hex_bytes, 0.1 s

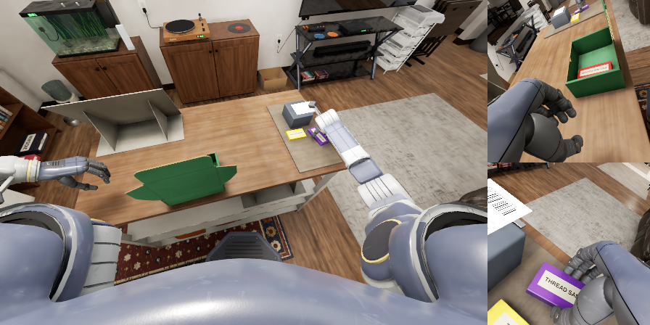R 379 636 552, -11 97 21, 87 0 49, 46, tips 16 15 125, 21 76 125, 4 76 125, -13 74 122, -28 74 109. L -487 509 222, 21 98 -5, -78 13 -61, 26, tips 15 -26 124, 21 -67 125, 4 -67 125, -12 -67 122, -28 -70 109. Base. Head 0 60. Camera 1483, 0 86 51, 100 0 0

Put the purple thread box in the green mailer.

800800800800800800AF9800800800800800800800800800800800800800800800800800800800800800BA9800800800800800800800800800800800800800800800800800800800800
